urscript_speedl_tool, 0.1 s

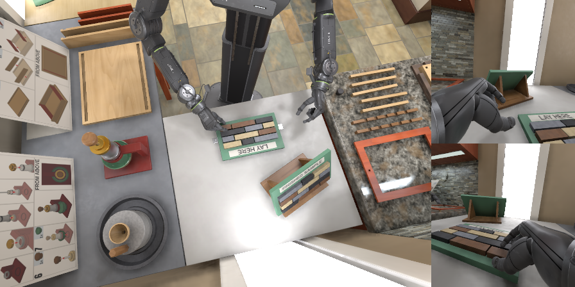R 34 908 346, 71 70 -10, 20 -33 -92, 13, tips 14 23 104, 12 59 105, 5 38 52, -8 36 47, -18 35 43. L 336 837 356, -64 59 -49, -39 31 87, 19, tips 12 -17 105, 12 -62 105, 5 -37 62, -8 -34 55, -18 -32 50. Base. Camera 938, 0 96 28, 100 0 0

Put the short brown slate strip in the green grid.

speedl(in_tool([0.034, 0.042, -0.093, -0.10, 0.17, 0.11]), a=5) # right
rq_move(200) # right
set_thumb([-0.018, -0.015, -0.006]) # right
set_index([0.000, 0.000, 0.000]) # right
set_middle([0.000, 0.000, 0.000]) # right
set_ring([0.000, 0.000, 0.000]) # right
set_little([0.000, 0.000, 0.000]) # right
speedl(in_tool([0.000, 0.000, 0.000, 0.00, 0.00, 0.00]), a=5) # left
rq_move(196) # left
set_thumb([0.000, 0.000, 0.000]) # left
set_index([0.000, 0.000, 0.000]) # left
set_middle([0.000, 0.000, 0.000]) # left
set_ring([0.000, 0.000, 0.000]) # left
set_little([0.000, 0.000, 0.000]) # left
set_base([0.000, 0.000, 0.00])
